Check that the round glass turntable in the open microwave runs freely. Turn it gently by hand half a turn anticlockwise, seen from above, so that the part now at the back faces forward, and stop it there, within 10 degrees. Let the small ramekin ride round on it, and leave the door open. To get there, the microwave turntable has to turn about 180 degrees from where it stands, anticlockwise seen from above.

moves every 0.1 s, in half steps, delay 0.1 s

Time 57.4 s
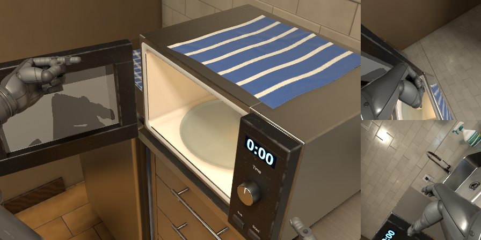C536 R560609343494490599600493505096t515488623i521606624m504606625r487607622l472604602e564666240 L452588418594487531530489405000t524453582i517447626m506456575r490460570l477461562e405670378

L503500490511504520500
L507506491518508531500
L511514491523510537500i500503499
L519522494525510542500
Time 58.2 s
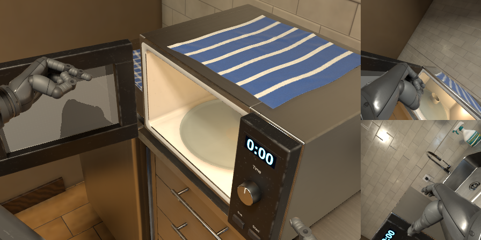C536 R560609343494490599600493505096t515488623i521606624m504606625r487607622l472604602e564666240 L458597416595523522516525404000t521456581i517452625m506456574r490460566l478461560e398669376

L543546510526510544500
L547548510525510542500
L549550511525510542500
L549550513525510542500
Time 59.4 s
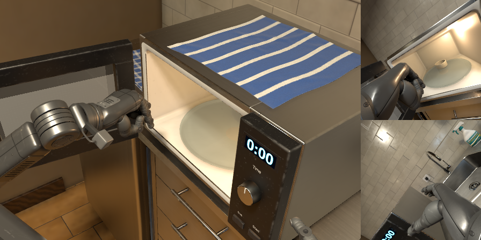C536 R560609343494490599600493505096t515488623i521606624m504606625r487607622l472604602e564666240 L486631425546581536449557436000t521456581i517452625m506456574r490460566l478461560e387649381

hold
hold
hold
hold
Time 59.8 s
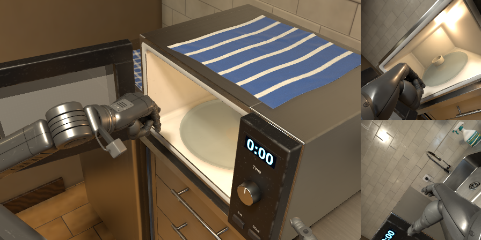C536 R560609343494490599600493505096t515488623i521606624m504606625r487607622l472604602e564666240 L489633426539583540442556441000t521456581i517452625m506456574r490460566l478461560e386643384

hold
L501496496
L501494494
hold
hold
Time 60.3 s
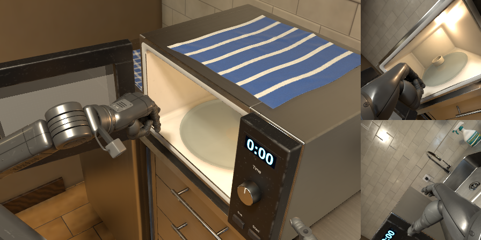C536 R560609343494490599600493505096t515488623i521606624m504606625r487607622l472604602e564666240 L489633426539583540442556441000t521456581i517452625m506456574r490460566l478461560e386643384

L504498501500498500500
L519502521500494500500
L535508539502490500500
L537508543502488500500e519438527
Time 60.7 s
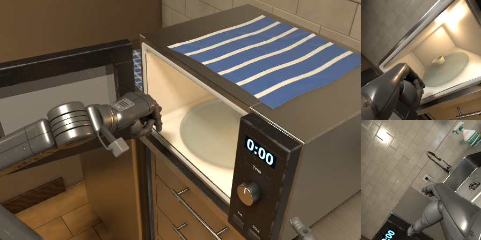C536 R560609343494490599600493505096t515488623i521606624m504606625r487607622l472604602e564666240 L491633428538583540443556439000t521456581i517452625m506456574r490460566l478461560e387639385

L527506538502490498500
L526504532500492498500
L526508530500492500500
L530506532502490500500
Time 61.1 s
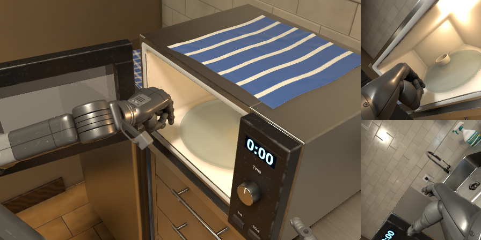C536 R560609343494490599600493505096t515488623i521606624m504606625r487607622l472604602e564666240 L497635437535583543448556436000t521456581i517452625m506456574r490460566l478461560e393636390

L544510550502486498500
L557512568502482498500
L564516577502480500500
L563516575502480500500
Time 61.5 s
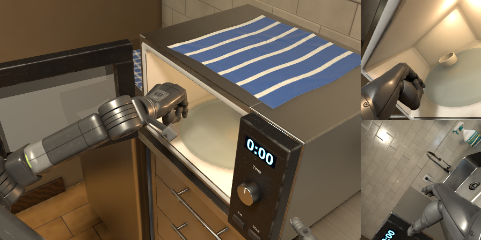C536 R560609343494490599600493505096t515488623i521606624m504606625r487607622l472604602e564666240 L506638448531582547455557431000t521456581i517452625m506456574r490460566l478461560e411647393

L554516564502482498500
L543514554504484499500
L534514545504486499500
L529514538502488498500
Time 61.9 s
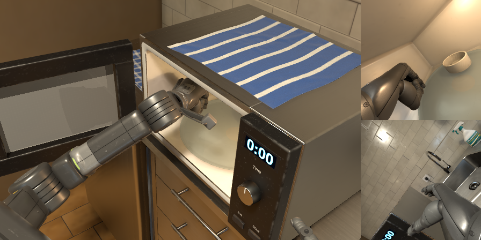C536 R560609343494490599600493505096t515488623i521606624m504606625r487607622l472604602e564666240 L518642463525582552464557426000t521456581i517452625m506456574r490460566l478461560e431652394

L522518531
L515520522
L507522509500498500500e506502499
L502520500
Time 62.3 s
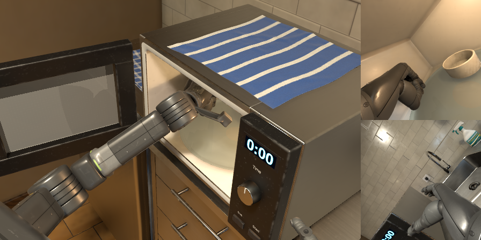C536 R560609343494490599600493505096t515488623i521606624m504606625r487607622l472604602e564666240 L524646470522582553468558425000t521456581i517452625m506456574r490460566l478461560e440652394

L498518498
L499516496
L501512496
L500508498
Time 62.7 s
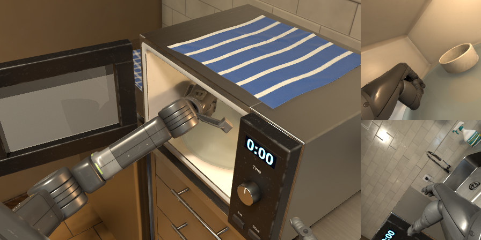C536 R560609343494490599600493505096t515488623i521606624m504606625r487607622l472604602e564666240 L524651471522582553469557424000t521456581i517452625m506456574r490460566l478461560e439653393

L498506498
hold
Li500501500
hold
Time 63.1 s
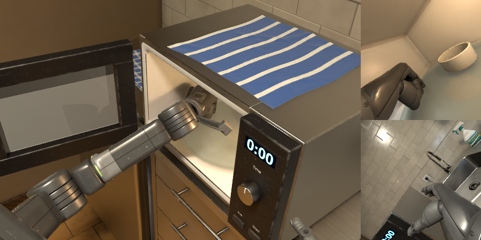C536 R560609343494490599600493505096t515488623i521606624m504606625r487607622l472604602e564666240 L524652470522581554469558425000t521456581i517451625m506456574r490460566l478461560e439654393

L498504498500500500500i500502499
L493504495500502500500
L485504488500504502500
L478504481498508502500i500500501
L475504474498510502500
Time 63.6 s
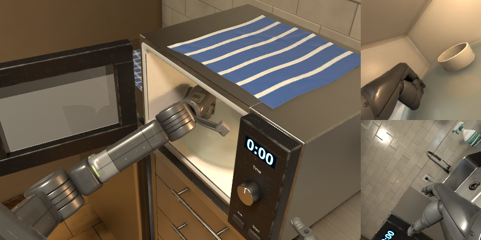C536 R560609343494490599600493505096t515488623i521606624m504606625r487607622l472604602e564666240 L523652470523581554468558425000t521456580i517452624m506456574r490460566l478461560e437654393

L472504468498512502500i500501500
L473502464498514502500
L473502458498516502500i501505499
L478502455498516502500i501504499
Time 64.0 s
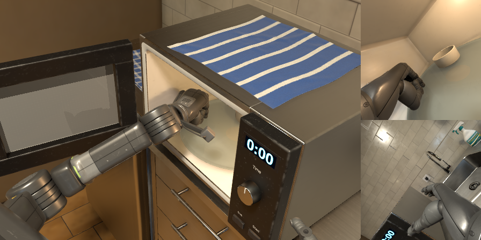C536 R560609343494490599600493505096t515488623i521606624m504606625r487607622l472604602e564666240 L518652463527582550461557428000t521456580i517449626m506456574r490460566l478461560e426655393

L484502455496514503500i501506498
L488502454496514503500
L492504453498514502500
L496504451498514502500i501505498e466486497
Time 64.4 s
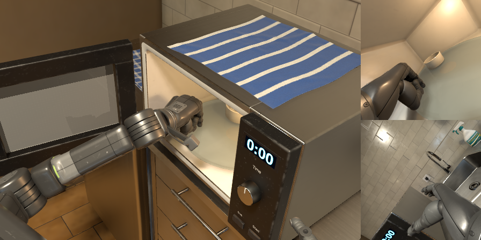C536 R560609343494490599600493505096t515488623i521606624m504606625r487607622l472604602e564666240 L514652454532583546453556432000t521456580i517451625m506456574r490460566l478461560e417653392

L502504452498516502500
L506504452498516502500
L510504453498514502500i500503499
L514504453498514502500
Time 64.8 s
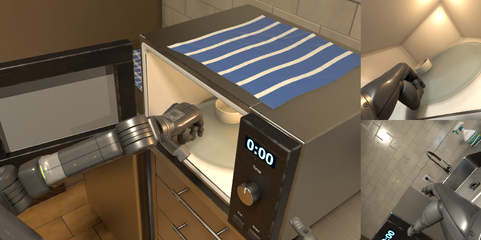C536 R560609343494490599600493505096t515488623i521606624m504606625r487607622l472604602e564666240 L514652445536583542446556437000t521456580i517452625m506456574r490460566l478461560e411651392

L520504456500516502500
L524504459500516502500i501506498
L528504459500514502500
L531504462498514502500
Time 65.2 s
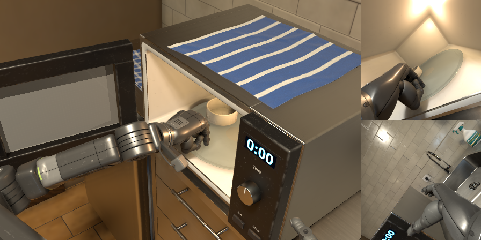C536 R560609343494490599600493505096t515488623i521606624m504606625r487607622l472604602e564666240 L518652436540583538439555443000t521456580i517451625m506456574r490460566l478461560e410651392

L535504466498516502500i501506498
L537504469500516500500
L538504473500514500500
L541504477500514500500
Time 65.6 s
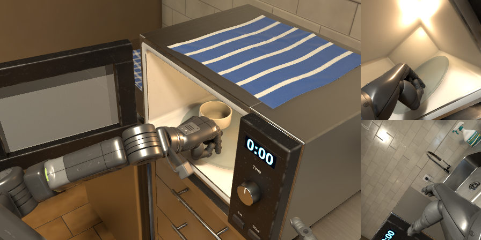C536 R560609343494490599600493505096t515488623i521606624m504606625r487607622l472604602e564666240 L526652429544583533434555450000t521456580i517452625m506456574r490460566l478461560e415652392

L545504480500516500500
L547504484500516500500
L546504490500516500500
L545504494500516500500
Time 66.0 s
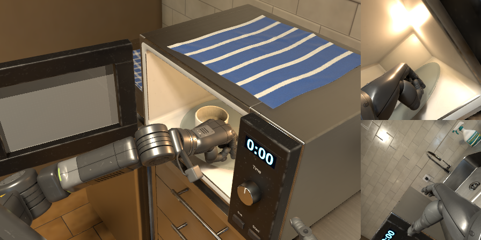C536 R560609343494490599600493505096t515488623i521606624m504606625r487607622l472604602e564666240 L535652426548583529429556457000t521456580i517453624m506456574r490460566l478461560e421654393

L546504500500514498500
L548506502500514498500
L545506508502514498500i500502499
L543504512502514500500
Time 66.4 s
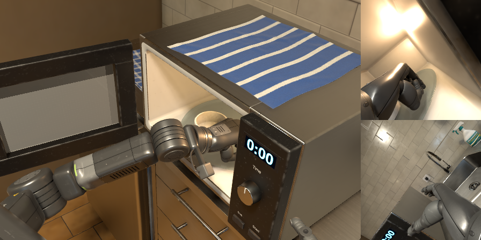C536 R560609343494490599600493505096t515488623i521606624m504606625r487607622l472604602e564666240 L545652426552582524426557465000t521456580i518454624m506456574r490460566l478461560e429653393

L538504515500514500500
L534506517500512498500
L524506513500510498500
L517506510500506500500
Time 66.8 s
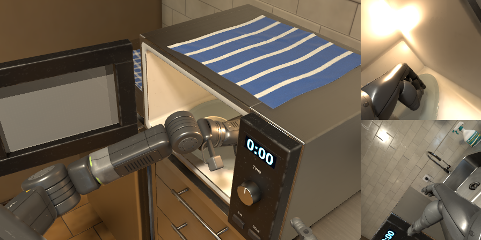C536 R560609343494490599600493505096t515488623i521606624m504606625r487607622l472604602e564666240 L553652429555581519423558473000t521456580i518456623m506456574r490460566l478461560e437651394

L507504505i500499500
hold
Li500498501
hold
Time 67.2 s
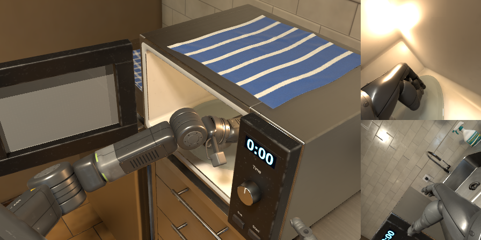C536 R560609343494490599600493505096t515488623i521606624m504606625r487607622l472604602e564666240 L555652431556581518423558475000t521456580i518455623m506456574r490460566l478461560e439650394

L500506498500502502500i499497501
L504504501i499497501
L508504503500504500500
L509504505500504500500
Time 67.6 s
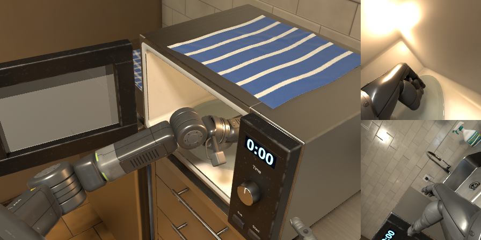C536 R560609343494490599600493505096t515488623i521606624m504606625r487607622l472604602e564666240 L556652431556581517422558475000t521456580i517452625m506456574r490460566l478461560e439650394

L509504505
L506502503502502502500
hold
Li500502499
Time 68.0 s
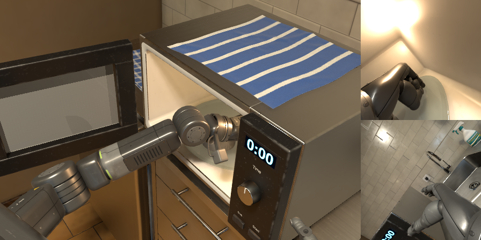C536 R560609343494490599600493505096t515488623i521606624m504606625r487607622l472604602e564666240 L557652432556581516422558477000t521456580i517450625m506456574r490460566l478461560e441649394

hold
hold
L500492498i501504499
L499482496i500504499
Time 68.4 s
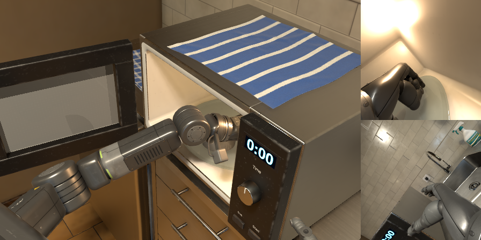C536 R560609343494490599600493505096t515488623i521606624m504606625r487607622l472604602e564666240 L557652432556581516422558478000t521456580i517450625m506456574r490460566l478461560e441649395

L491472493i501505499
L479468491500498500500i500499500e481486508
L462470485500496500500e460488509
L445474476500494500500
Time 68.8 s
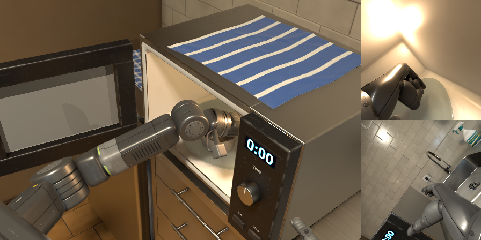C536 R560609343494490599600493505096t515488623i521606624m504606625r487607622l472604602e564666240 L556648432555582517422558477000t521456580i518455624m506456574r490460566l478461560e440647396

L427478470498492502500i500501500
L414478466498490502500
L408480465500490502500i500501500
L406482467500490502500i500499500
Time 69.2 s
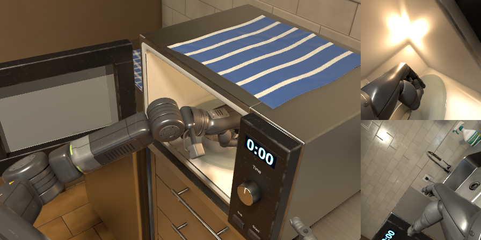C536 R560609343494490599600493505096t515488623i521606624m504606625r487607622l472604602e565666240 L540643427554582519423557472000t521456580i517453624m506456574r490460566l478461560e424645396

L403484469498490502500
L403486469498490502500
L405486471500488502500
L405486473500488502500i500498501
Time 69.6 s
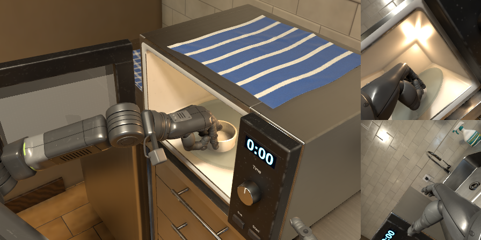C536 R560609343494490599600493505096t515488623i521606624m504606625r487607622l472604602e564666240 L520640421552582523425557466000t521456580i518454624m506456574r490460566l478461560e402638393

L407486473500490502500
L409486472500492502500e417336430
L407488471497492504500i499499500
L404488477498490502500
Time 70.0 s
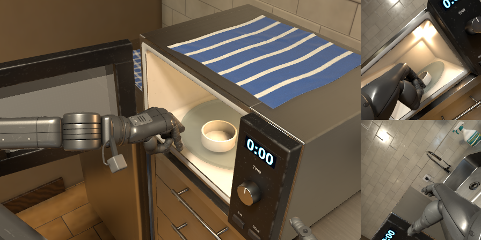C536 R560609343494490599600493505096t515488623i521606624m504606625r487607622l472604602e564666240 L499638415548583528427556460000t521456580i518453624m506456574r490460566l478461560e380608382

L414492480498490502500
L429490484498492502500
L459494492498494502500
L486498496i500498501
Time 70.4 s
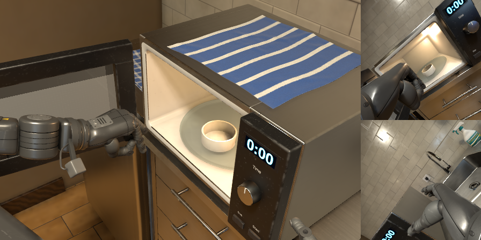C536 R559609343494490599600493505096t515488623i521606624m504606625r487607622l472604602e564666240 L481635412546584530430555454000t521456580i518454624m506456574r490460566l478461560e368593364

hold
hold
hold
hold
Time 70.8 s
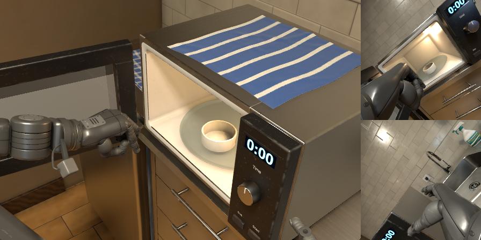C536 R560609343494490599600493505096t515488623i521606624m504606625r487607622l472604602e564666240 L479635411545584530430554453000t521456580i518453624m506456574r490460566l478461560e367592362

L502498500
hold
hold
L502498498
hold
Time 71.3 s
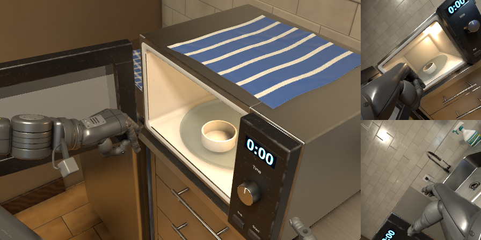C536 R560609343494490599600493505096t515488623i521606624m504606625r487607622l472604602e564666240 L479635412545584530430554453000t521456580i518453624m506456574r490460566l478461560e367592363

hold
hold
hold
hold
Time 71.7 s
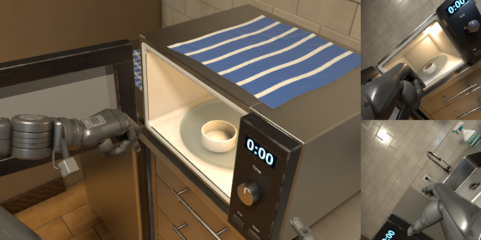C536 R560609343494490599600493505096t515488623i521606624m504606625r487607622l472604602e564666240 L479635412545584530430554453000t521456580i518453624m506456574r490460566l478461560e367592363

hold
hold
hold
hold
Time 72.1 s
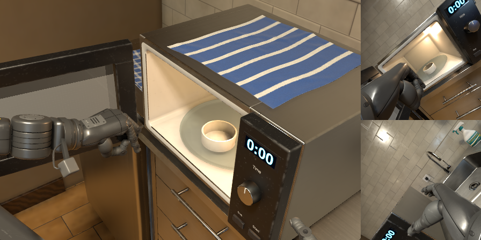C536 R560609343494490599600493505096t515488623i521606624m504606625r487607622l472604602e564666240 L479635412545584530430554453000t521456580i518453624m506456574r490460566l478461560e367592363

done
